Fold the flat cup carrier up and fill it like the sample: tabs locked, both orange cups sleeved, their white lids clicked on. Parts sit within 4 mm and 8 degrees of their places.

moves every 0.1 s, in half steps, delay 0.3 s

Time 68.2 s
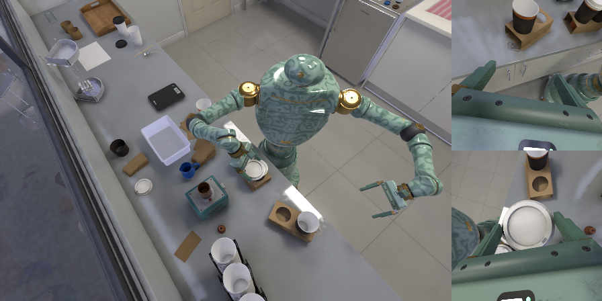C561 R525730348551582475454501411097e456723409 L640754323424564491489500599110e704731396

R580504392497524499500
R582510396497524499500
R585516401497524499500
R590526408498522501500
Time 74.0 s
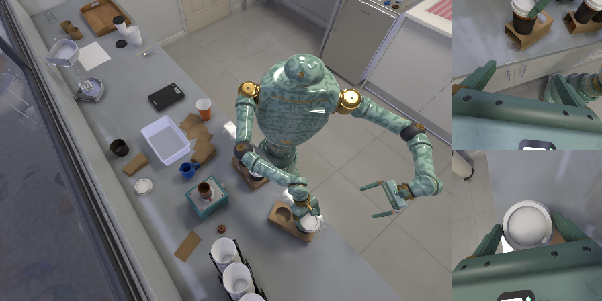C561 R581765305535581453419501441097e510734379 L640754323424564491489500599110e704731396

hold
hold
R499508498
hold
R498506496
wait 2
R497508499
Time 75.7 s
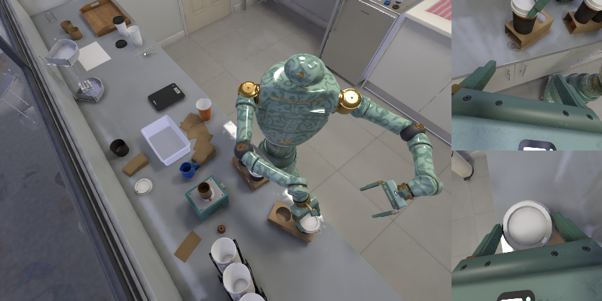C561 R581765304535581453420501440097e510734379 L640754323424564491489500599110e704731396

R494506501
R495506503
R496508502
R499508503
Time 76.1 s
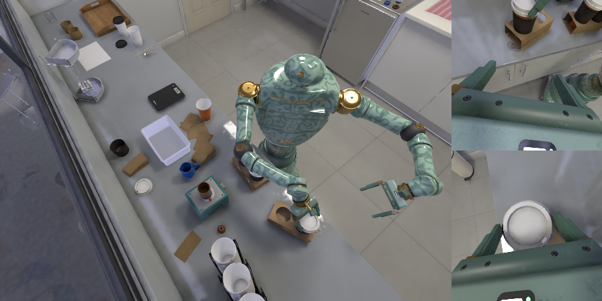C561 R581765305535581453420501441097e509734379 L641754323424564491489500599110e704731396

hold
R500506500
R502508499
hold
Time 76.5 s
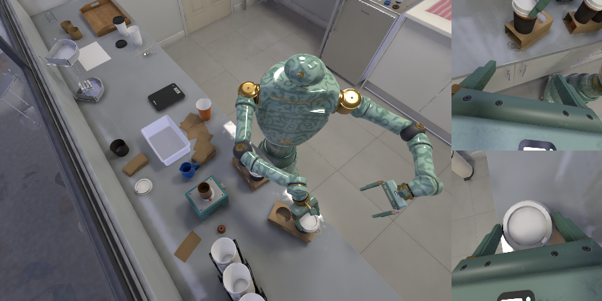C561 R581765305535581453420500441097e509734380 L640754323424564491489500599110e704731396

R503506501
R503506501
R504506498
R503506496
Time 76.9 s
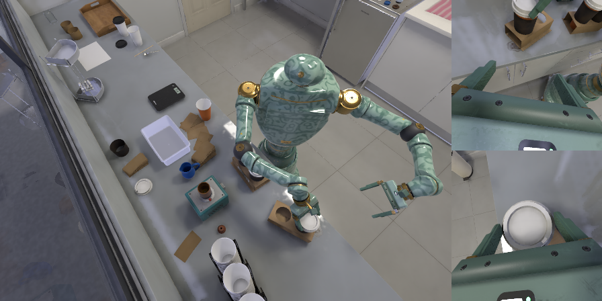C561 R581765305535581453420500441097e509734380 L640754323424564491489500599110e704731396

hold
R504506498
R501506497
hold
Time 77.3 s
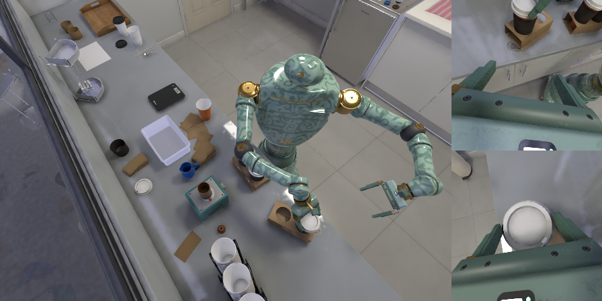C561 R582765305534581453420499441097e510734379 L640754323424564491489500599110e704731396

R498508496
hold
R498508496
R496506496
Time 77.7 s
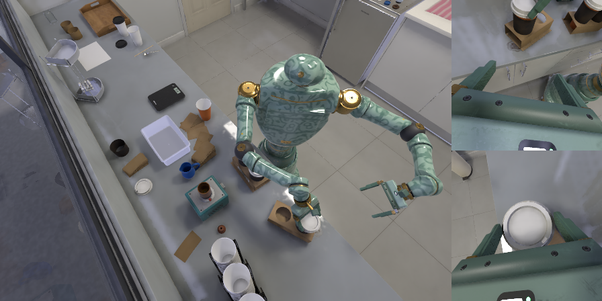C561 R582765304534581453420500441097e511734379 L640754323424564491489500599110e704731396

hold
R495508498
R493508499
R492506497
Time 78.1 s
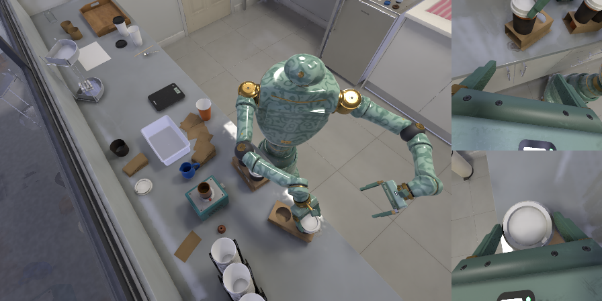C561 R582765304535581453420500440097e511734379 L640754323424564491489500599110e704731396

hold
R493508499
R494508501
R493506504
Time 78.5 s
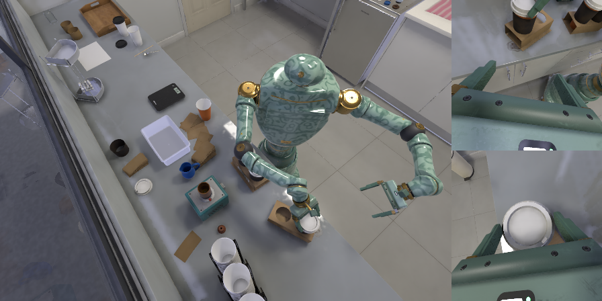C561 R581765304535581453420501440097e510734379 L640754323424564491489500599110e704731396

hold
R494508501
R496508500
R498508501
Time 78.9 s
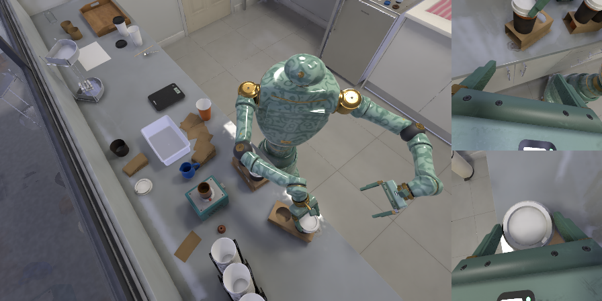C561 R580765305535581453420501441097e509734380 L640754323424564491489500599110e704731396

R499508503
R497506504
R497508504
R501508502
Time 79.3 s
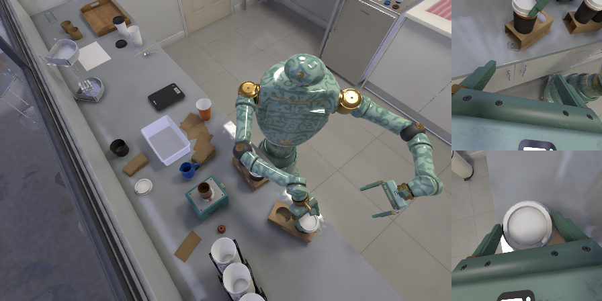C561 R581765305535581453419500441097e509734380 L640754323424564491489500599110e704731396

R504506503
hold
R502506504
R504508503
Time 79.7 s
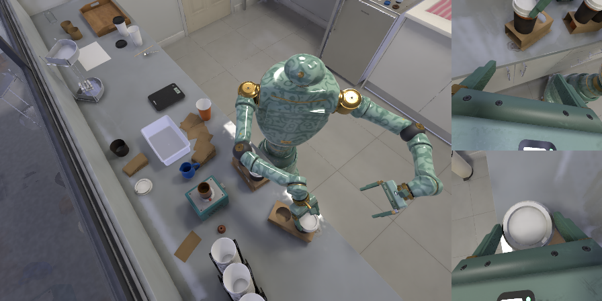C561 R581765305535581452419500441097e509734380 L640754323424564491489500599110e704731396

hold
R501506502
hold
hold
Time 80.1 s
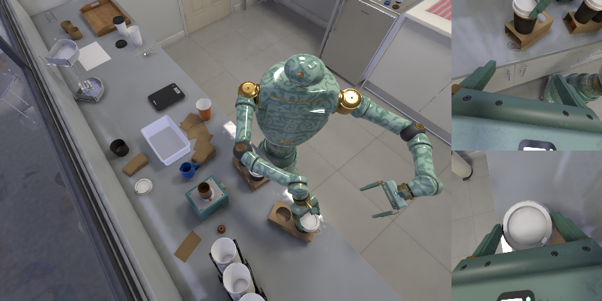C561 R581765306535581452419499441097e509734380 L640754323424564491489500599110e704731396

R500508500
hold
R501502502500502500500
R499504503
R498506501498500501500
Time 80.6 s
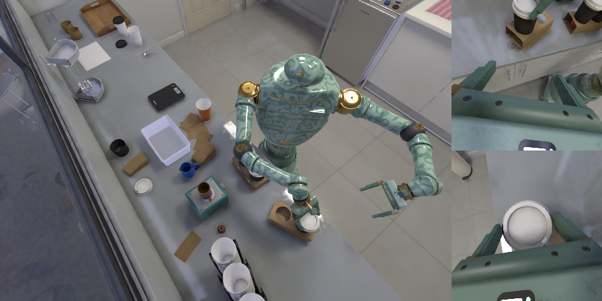C561 R581766305534581453420499441097e509734380 L640754323424564491489500599110e704731396

R500508500
R499508498499500503500
R499510498499500503500
R499510498499500503500
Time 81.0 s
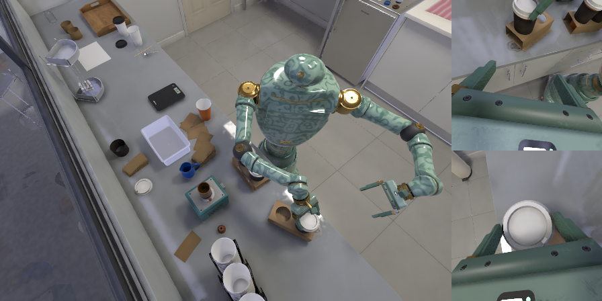C561 R581766306534580451419498441097e509735380 L640754323424564491489500599110e704731396

R499510498499500503500
hold
R499510498498500501500
hold
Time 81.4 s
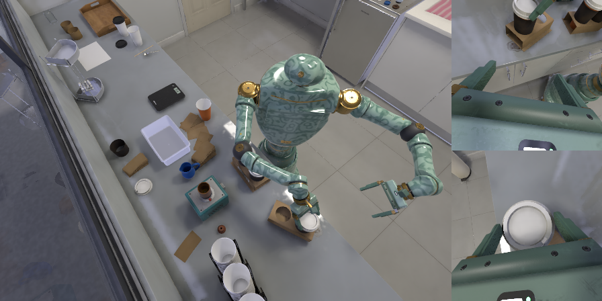C561 R581766306533580450419497441097e508735380 L640754323424564491489500599110e704731396

hold
R499508498
hold
R500500500500500500500
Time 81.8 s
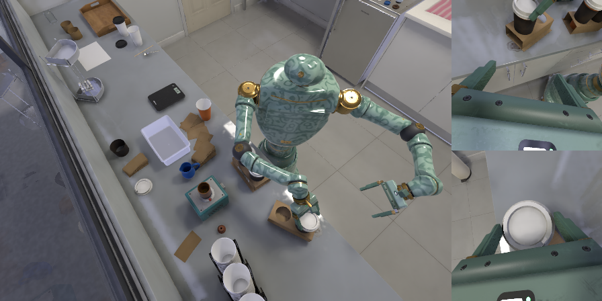C561 R581766306534579450419497441097e508735380 L640754323424564491489500599110e704731396

hold
hold
hold
hold
hold
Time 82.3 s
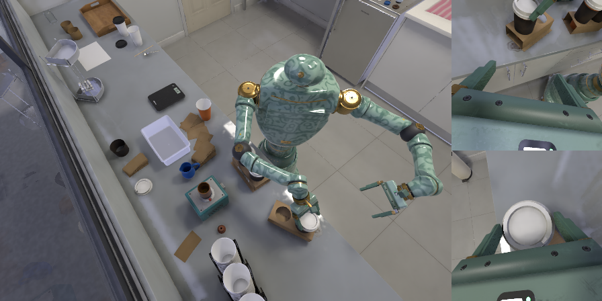C561 R582766306534579450420497441097e508735380 L640754323424564491489500599110e704731396

R500500500500500500511
hold
R500498500
hold
R499494503
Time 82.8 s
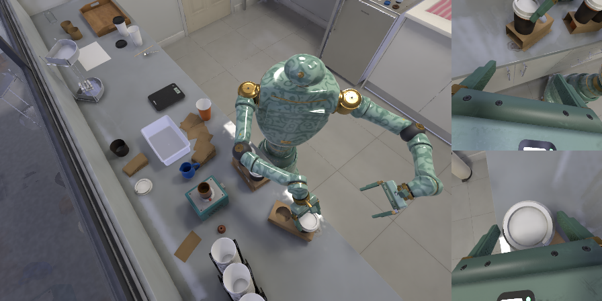C561 R582767306534580450419497441108e508735380 L640754323424564491489500599110e704731396

R496472506
R490448512
R474442520
R455450531500500500460
R424460545500500500460
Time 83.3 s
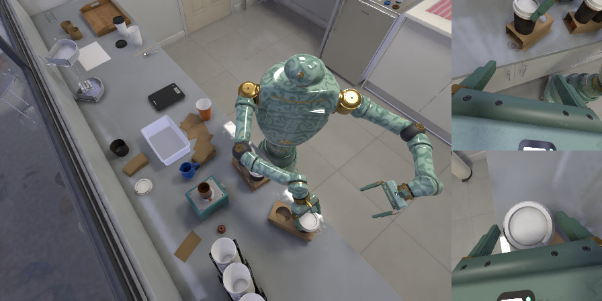C561 R581763306534579450419497441108e507733380 L640755323424564491489500599110e704731396

R398470556500500500460
R384480563500500500472
R381486567
R380492565
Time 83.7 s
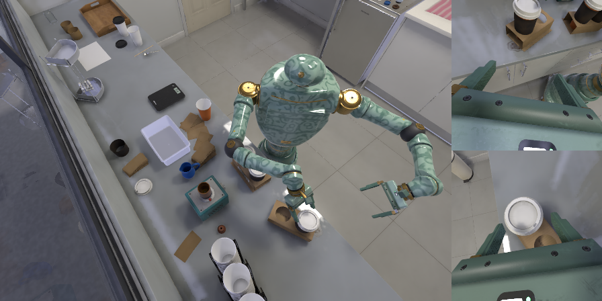C561 R569753314534579449419497441063e490730384 L641755323424564491489500599110e704731396

R380494565
R384496563
R391498559
R416500547
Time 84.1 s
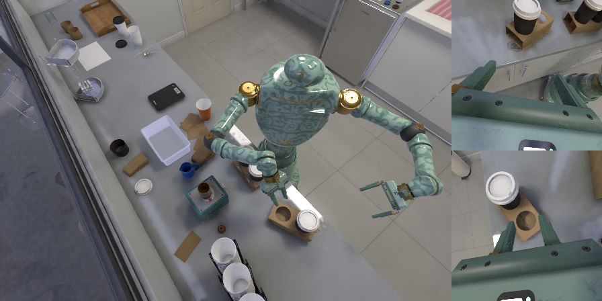C561 R547750326534579449419497441044e472730394 L640754323424564491489500599110e704731396

R440500532
R471500517
R489500505
hold
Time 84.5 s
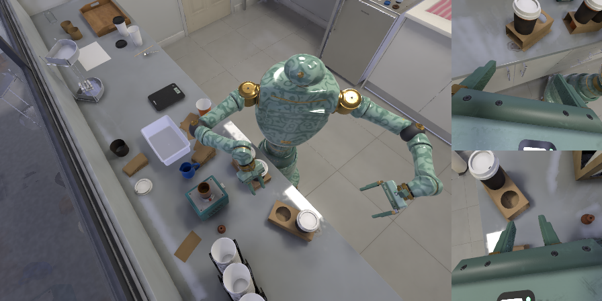C561 R523750338535579449419497441044e453730414 L640754323424564491489500599110e704731396

hold
hold
R501498502
B498498502
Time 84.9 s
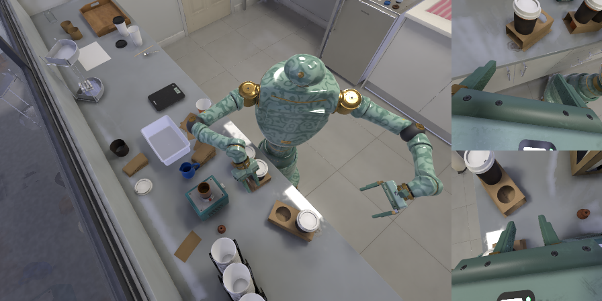C561 R521750339534579450419498441044e452730415 L640754323424564491489500599110e704731396

B491493510
B482486520
B473478530
B467473537
B462469542
B461467544
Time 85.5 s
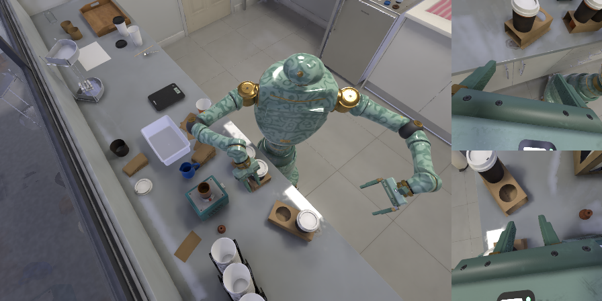C561 R523750342536580451422498438044e451730416 L643755331424564489485500599110e703731410

B461467543
B464470540
B470475534
B477481525
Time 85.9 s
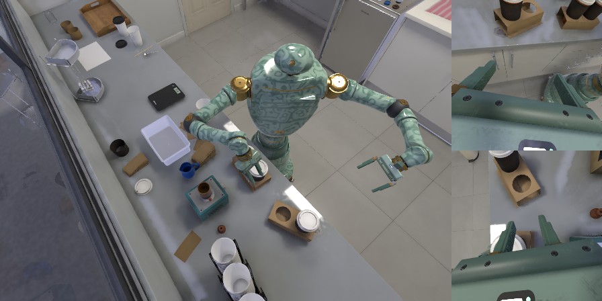C561 R527750354542579456430497428044e446730418 L648754358426564479472500596110e697731444

B486489515
hold
hold
hold
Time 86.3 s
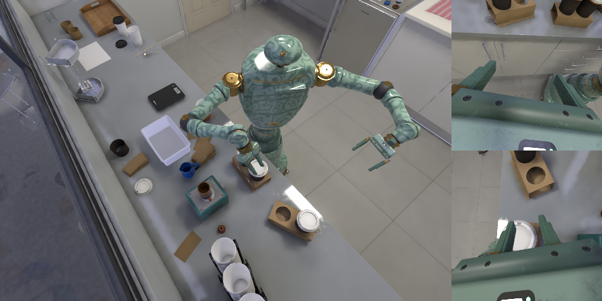C561 R528750363546579460437497422044e443730419 L648754378429564472464500593110e691731465

hold
hold
R475486509498498502500
R450472516497498507500
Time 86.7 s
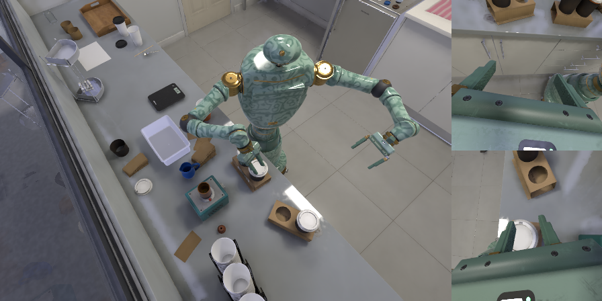C561 R529750363546579460437498422044e444730419 L649755378429564472463500593110e691731465

R424458526497496513500
R403452535495494517500
R390450539494494520500
R382452541495492524500
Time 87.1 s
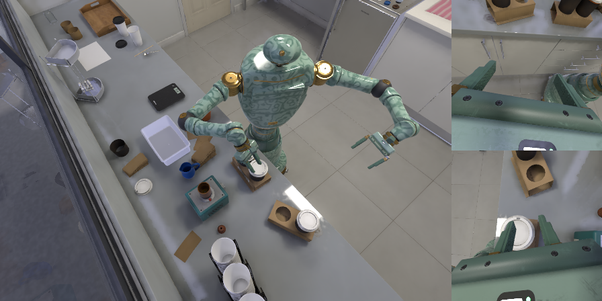C561 R522746365544580460438494422044e438727424 L649755378429564472463500593110e691731465

R378458542496490527500
R376464542496490527500
R374470545496490529500
R372472545496490531500
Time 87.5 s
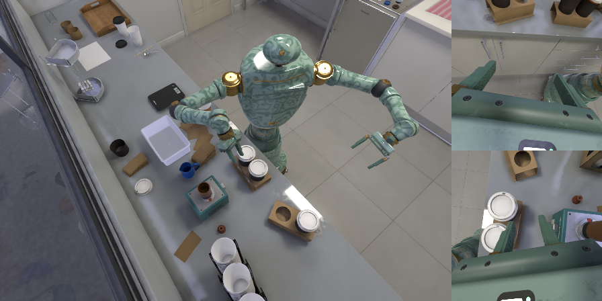C561 R498736373533584458444482419044e427721439 L649754378429564472463500593110e691731465

R370478543497488535500
R368482544497488535500
R368488544500488537500
R368492544501488536500
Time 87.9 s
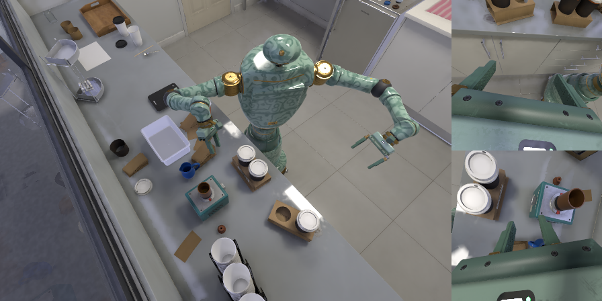C561 R475730381520588457454470416044e422719452 L649754378429564472463500593110e691731465

R366494544502486538500
R367498546504486538500e495510564
R367502546506486538500
R367504546506488538500
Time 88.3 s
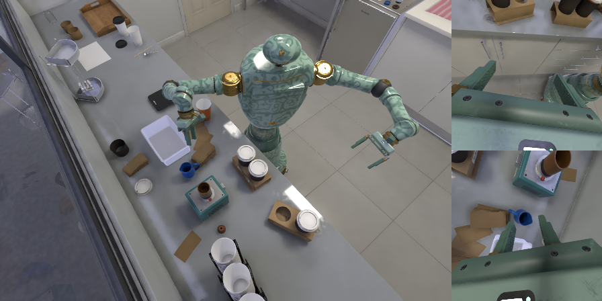C561 R447727390502590457472459413044e419719468 L649754378429564472463500593110e691731465

R367508546508488539500
R367510546508488539500
R369516546510488537500e504528540
R371520545512488536500e504538530
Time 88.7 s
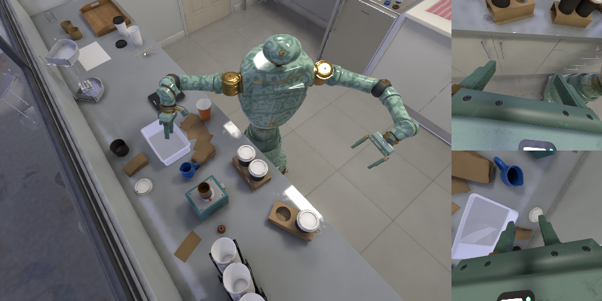C561 R416727401479589458495457410044e419721484 L649754378429564472463500593110e691731465

R371528545511488534500
R372538545513490534500
R380548543513492534500
R386558542513492532500e512540526
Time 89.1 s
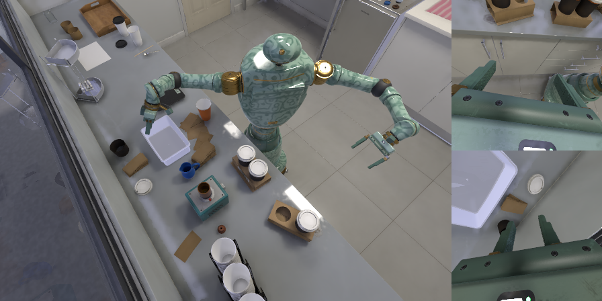C561 R388731410461583462514464408044e420728491 L649754378429564472463500593110e691730465

R392572539512492530500e510538520
R399584533514494528500e510532518
R406588528514494526500e509526512
R409592525513494524500e504522501
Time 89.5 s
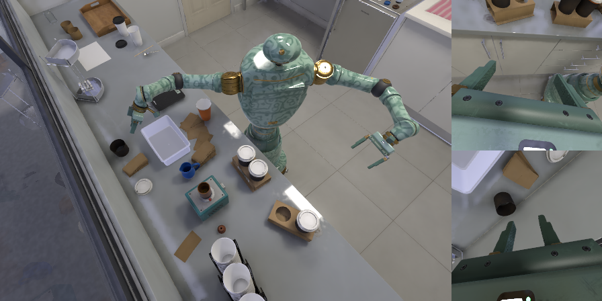C561 R366740418447577465526476407044e421733495 L649754378429564472463500593110e691731465

R415592516511496522500e500514492
R424588506510496518500e498510480
R442568498507496515500
R460548496504498509500
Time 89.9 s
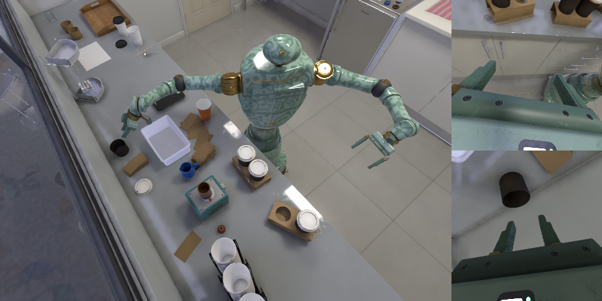C561 R343762424434569470534492406044e423740496 L649754378429564472463500593110e691731465

R481524498503500505500
R494506499
hold
hold
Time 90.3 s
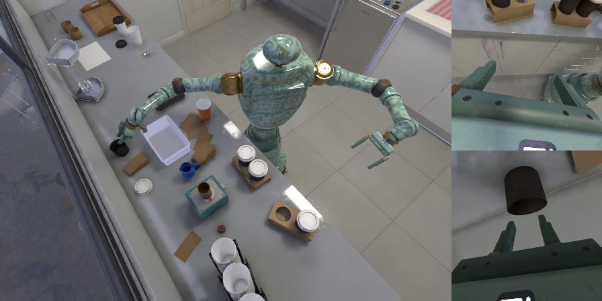C561 R333774424429565472536499407044e422740492 L649754378429564472463500593110e691731465

R488516490
R475534479500498500500
R471540479
R475534489
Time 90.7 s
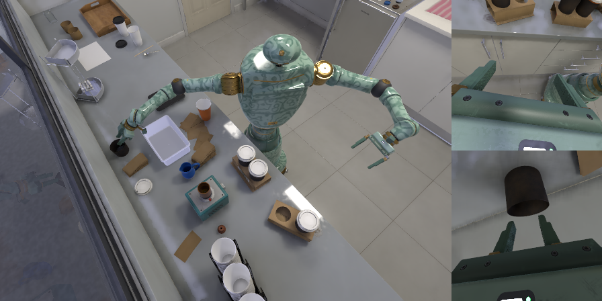C561 R332775424429564473536500407044e421739490 L649754378429564472463500593110e691731465

R485518497
hold
R500500500
hold
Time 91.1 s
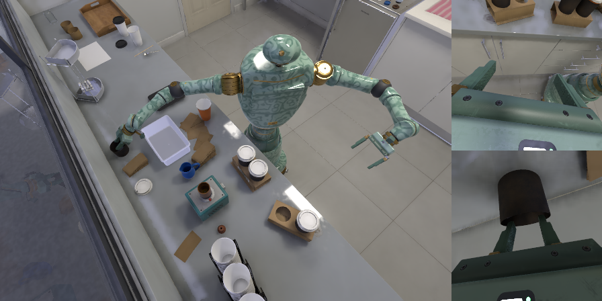C561 R326783420429564472537500407044e420737482 L649754378429564472463500593110e691731465

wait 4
R502500502
hold
hold
hold
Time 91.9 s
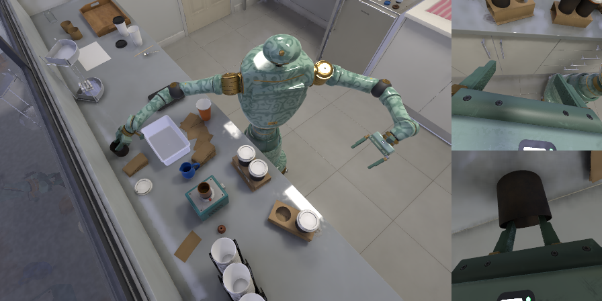C561 R326783420429564472537500407044e420737482 L649754378429564472463500593110e691731465

R500498500500500500522
hold
hold
hold
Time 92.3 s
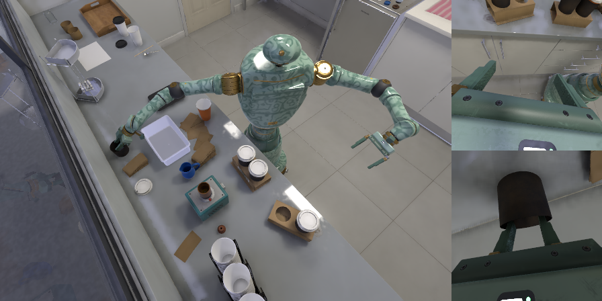C561 R326783420429564472537500407061e420737482 L649754378429564472463500593110e691731465

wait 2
R500484500
R502456500e502502508
R517428494500496500500e502502520
R538406488498490500500e505502536
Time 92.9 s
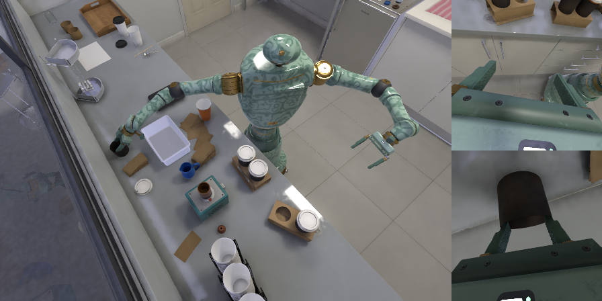C561 R326782420429564472537500407065e420737482 L649754378429564472463500593110e691731465

R560396483500486500500e506502538
R579396475500482500500e507504535
R590402469500480500500e506498527
R595406468500478500500e504498520
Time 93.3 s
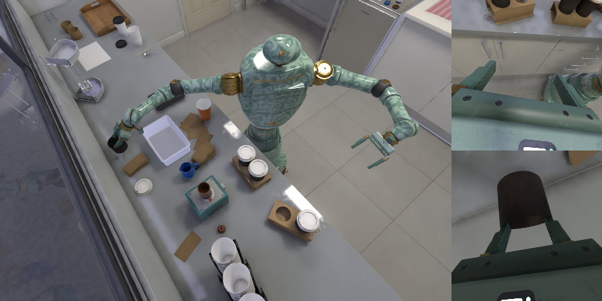C561 R334764418431564467543500409065e421738489 L649755378429564472463500593110e691731465

R603416466500476500500e503498514
R613428462500474500500e502496510
R620438459500474500500e498488502
R624450458502472500500e498490498
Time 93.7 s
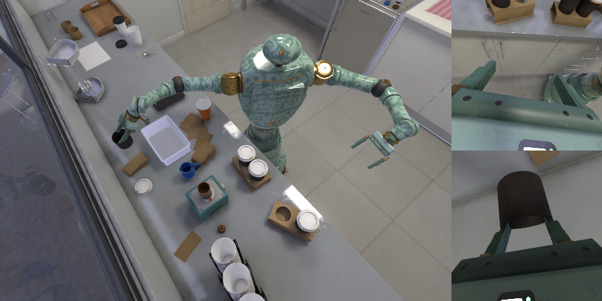C561 R351746412435564458554500416065e422737493 L649755378429564472463500593110e691731465

R628462455502470498500e496492493
R631466454500470498500e496490489
R636474455500468498500e495488485
R636480455500468498500e494484479
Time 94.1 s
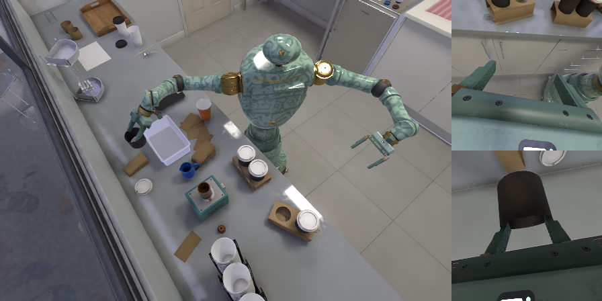C561 R380733403446564445571501430065e421736494 L649754378429564472463500593110e691731465

R638486455502466498500e492482471
R638490455502466498500e491480465
R640494457500466498500e492478461
R640496457500464498500e492474453
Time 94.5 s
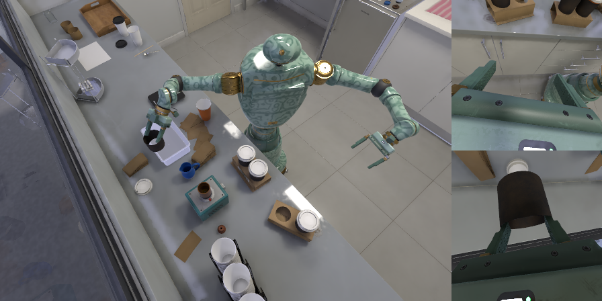C561 R409728394459564434585501448065e420733490 L649754378429564472463500593110e691730465

R640498457502464498500e494472442
R640500457502464498500e496470431
R642502456500464498500
R640504458500466500500
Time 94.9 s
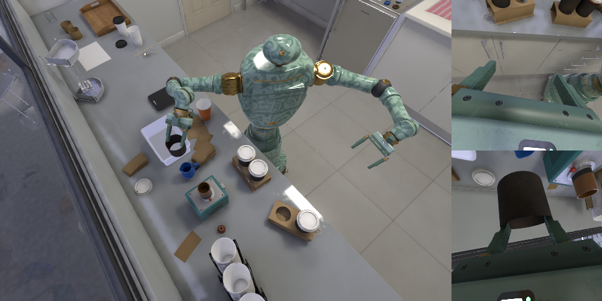C561 R438726385477564427596501470065e419727480 L649754378429564472463500593110e691731465

R641504460500466500500
R641506460500466498500
R641510460502466498500
R639510461502466498500e537464404
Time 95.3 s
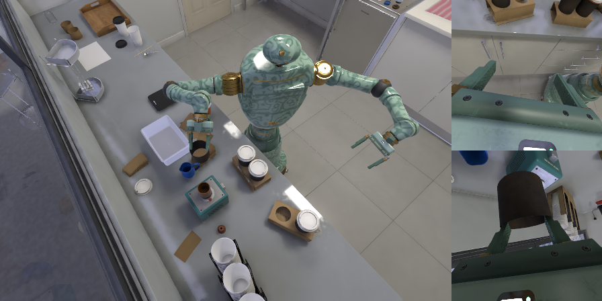C561 R467727376495564423600501494065e419720463 L649754378429564472463500593110e691731465

R641512462500468498500e545464403
R639514463500470498500
R637522463500470498500
R635526464500470498500
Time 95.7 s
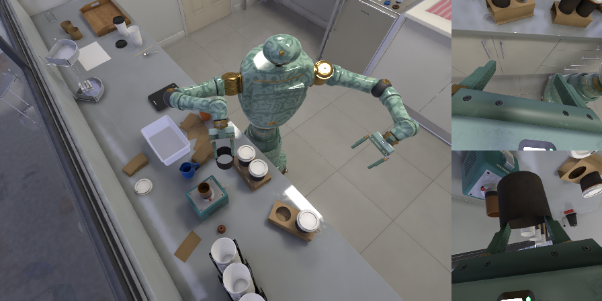C561 R496729368513564424598501518065e427713442 L649754378429564472463500593110e691731465

R635532464500472500500
R634540466500474500500
R628550465500476498500e579514428
R621560464500478498500
